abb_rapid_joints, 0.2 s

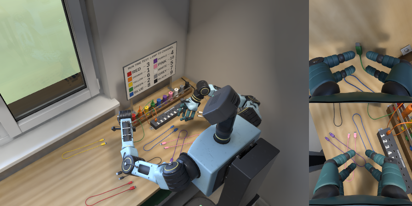R joints 32 55 -27 129 80 -87 74, 410 -144 165, 16 47 -87, 94 -33 0, 21, tips 18 -19 131, 19 19 131, -19 18 131, -19 -19 131. L joints 53 16 -46 66 44 -100 172, 568 150 28, 0 0 -100, 77 -63 0, 19, tips 19 18 109, 19 -18 109, -19 -19 109, -19 19 109. Torso joints 677. Base. Camera -286 624 1294, 56 -44 -70, -64 -77 -2
T_ROB_R: MoveAbsJ [31.5,54.6,-26.8,129.1,80.5,-86.7,73.7], vmax, fine, tool0;
T_ROB_R: g_MoveTo 21.1;
T_ROB_R: Set_thumb [18.3,-18.8,130.8];
T_ROB_R: Set_index [18.6,18.5,131.3];
T_ROB_R: Set_middle [-18.6,18.4,131.0];
T_ROB_R: Set_ring [-18.6,-18.5,131.4];
T_ROB_L: MoveAbsJ [53.0,15.9,-45.5,66.1,43.7,-99.5,172.1], vmax, fine, tool0;
T_ROB_L: g_MoveTo 19.4;
T_ROB_L: Set_thumb [18.6,17.9,109.2];
T_ROB_L: Set_index [18.6,-17.8,109.3];
T_ROB_L: Set_middle [-18.6,-19.0,108.9];
T_ROB_L: Set_ring [-18.6,18.8,109.2];
Set_torso [677.0];
Set_base [0.0,0.0,0.0];

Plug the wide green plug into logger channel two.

T_ROB_R: MoveAbsJ [31.5,54.6,-26.8,129.1,80.4,-86.7,73.7], vmax, fine, tool0;
T_ROB_R: g_MoveTo 21.3;
T_ROB_R: Set_thumb [18.4,-18.9,131.7];
T_ROB_R: Set_index [18.6,18.1,131.2];
T_ROB_R: Set_middle [-18.6,19.0,131.0];
T_ROB_L: MoveAbsJ [53.7,15.9,-45.1,66.8,44.0,-101.1,172.5], vmax, fine, tool0;
T_ROB_L: g_MoveTo 20.0;
T_ROB_L: Set_thumb [18.6,18.0,109.1];
T_ROB_L: Set_index [18.6,-18.2,109.4];
T_ROB_L: Set_middle [-18.6,-18.3,109.1];
T_ROB_L: Set_ring [-18.6,18.4,109.3];
Set_base [0.1,0.1,0.0];
